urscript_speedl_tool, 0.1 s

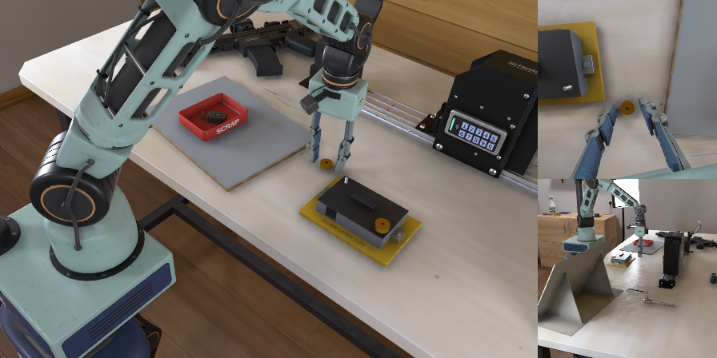R 145 665 794, 0 100 0, -87 0 49, 46. Base. Camera 697, 2 68 73, 100 -4 0

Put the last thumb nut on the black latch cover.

speedl(in_tool([0.000, 0.001, 0.018, 0.00, 0.00, 0.00]), a=5)
rq_move(170)
set_base([0.000, 0.000, 0.00])
